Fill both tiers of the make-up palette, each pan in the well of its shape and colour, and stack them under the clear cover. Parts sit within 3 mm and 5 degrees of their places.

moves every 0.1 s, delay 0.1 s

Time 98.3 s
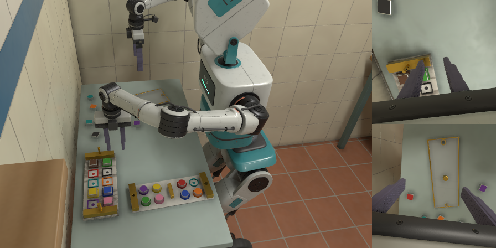C540 R459705602500600500522500402128e517634650 L448740500500600500599500513044e500661447

L514503553
L514502553501501500500
L514503552
L513503552500502500500e493497537
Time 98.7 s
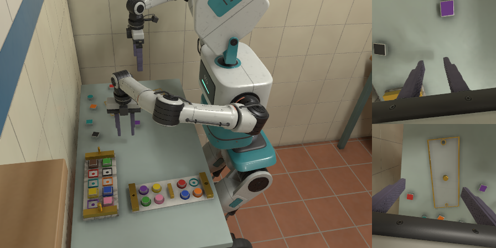C540 R459705602500600500522500402128e517634650 L454741522500600500599500512044e496661461

L513503551
L512503544500501500500
L509503536
L506503524501501500500
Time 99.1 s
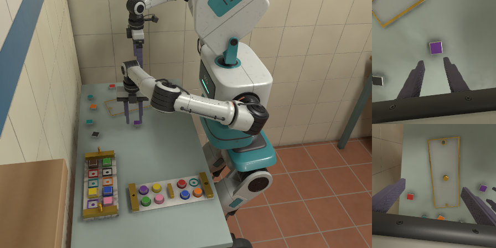C540 R459705602500600500522500402128e517634650 L460742542500600499600500510044e494661477

L504503514
L501502506
hold
hold
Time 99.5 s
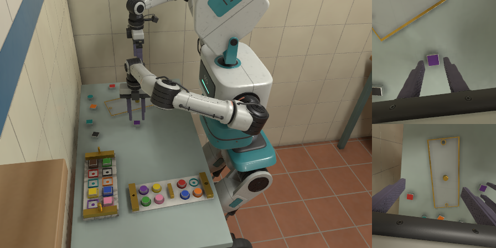C540 R459705602500600500522500402128e517634650 L461743546500600500600500509044e494662480

hold
L500509500
L499517500
L499517500
L500512500
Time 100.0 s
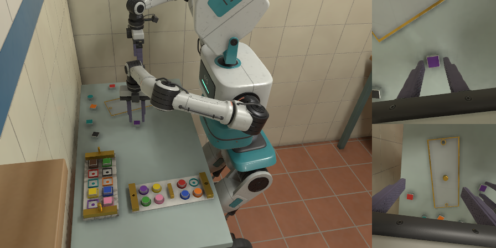C540 R459705602500600500522500402128e517634650 L461748546500600500600500509044e494665480

L500507500
hold
hold
L500500500500500500475
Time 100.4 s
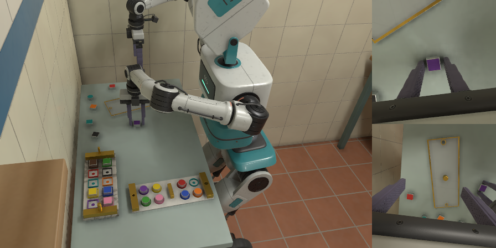C540 R459705602500600500522500402128e517634650 L461750546500600500600500509044e493666480

hold
hold
hold
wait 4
L500492498
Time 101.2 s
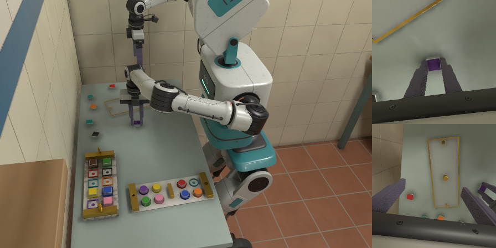C540 R459705602500600500522500402128e517634650 L461750546500600500600500509029e493666480

L499484494
L495480478
L491482461500499500500
L489486451
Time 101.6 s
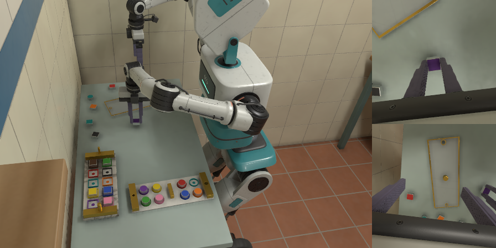C540 R459705602500600500522500402128e517635650 L459744539499600500600500509029e494662471

L489490448500499499500
L489493446499498499500
L489495446
L489496446499499500500
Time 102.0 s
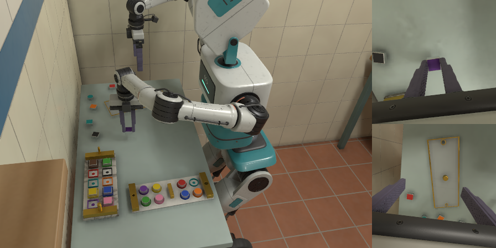C540 R459705602500600500522500402128e517635650 L454740516500600500599500512029e498661454

L488496446500499500500e514496469
L488496446500499500500e514498471
L488496447500499500500
L489498446499498500500
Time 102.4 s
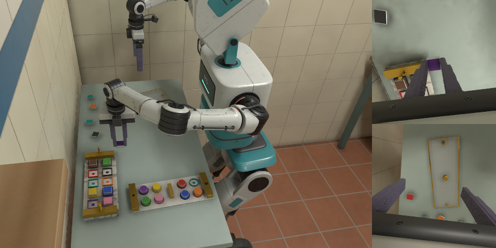C540 R459705602500600500522500402128e517634650 L448738493500600501599500513029e504661441

L489498446
L488498446499499500500
L489498446500499500500
L489499446500498500500
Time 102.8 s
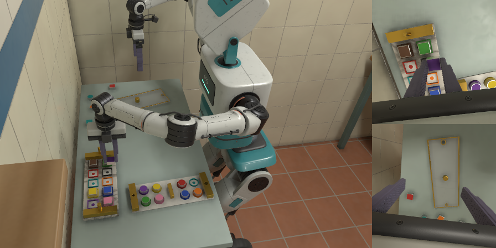C540 R459705602500600500522500402128e517634650 L442737469500600500599500515029e508663432

L488500447
L488501447499499500500
L489502448
L491505455499499501500
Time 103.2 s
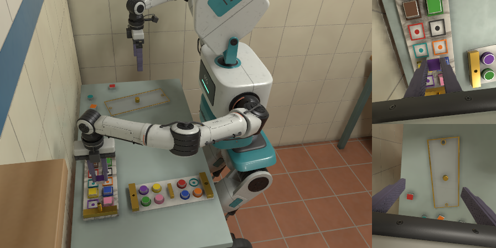C540 R459705602500600500522500402128e517634650 L437737445501600501599499517029e510667429

L492508465499499501500
L495511480
L497511493
L499507499
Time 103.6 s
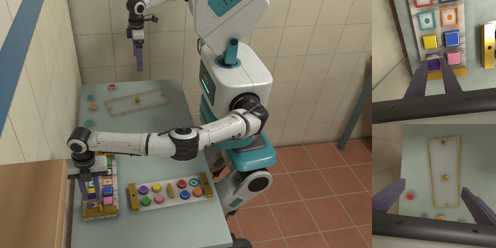C540 R458705602500600500522500402128e517634650 L434741433500600500598500518029e509670429

L500502500
hold
hold
L500503500501499500500
